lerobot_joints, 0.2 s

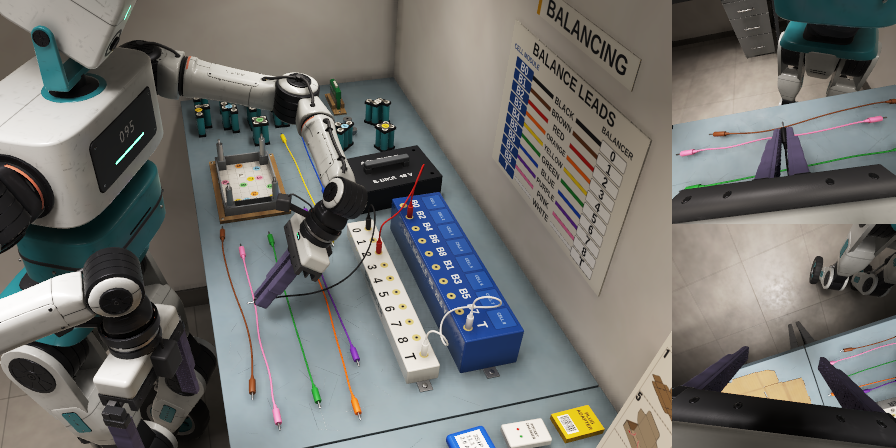R joints 119 83 -103 116 -83 98 -146, 380 -400 193, 9 0 -100, 0 100 0, 128. L joints 80 14 -91 75 118 -87 84, 375 -20 65, -53 -26 -80, -44 90 0, 10. Torso joints 357. Base. Camera 730 -879 982, -19 75 -63, 97 25 0
{"right_j1.pos": 118.5, "right_j2.pos": 83.0, "right_j3.pos": -103.1, "right_j4.pos": 116.3, "right_j5.pos": -83.1, "right_j6.pos": 97.8, "right_j7.pos": -146.4, "right_grip.pos": 100, "left_j1.pos": 80.1, "left_j2.pos": 14.2, "left_j3.pos": -91.4, "left_j4.pos": 74.7, "left_j5.pos": 118.2, "left_j6.pos": -86.9, "left_j7.pos": 83.8, "left_grip.pos": 8, "t1.pos": 356.6, "forward.pos": 0.0, "left.pos": 0.0, "turn_left.pos": 0.0}

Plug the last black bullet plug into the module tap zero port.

{"right_j1.pos": 118.5, "right_j2.pos": 83.1, "right_j3.pos": -103.1, "right_j4.pos": 116.3, "right_j5.pos": -83.1, "right_j6.pos": 97.9, "right_j7.pos": -146.4, "right_grip.pos": 100, "left_j1.pos": 86.6, "left_j2.pos": 20.5, "left_j3.pos": -92.5, "left_j4.pos": 86.1, "left_j5.pos": 111.8, "left_j6.pos": -84.9, "left_j7.pos": 91.6, "left_grip.pos": 1, "t1.pos": 356.6, "forward.pos": 0.0, "left.pos": 0.0, "turn_left.pos": 0.0}
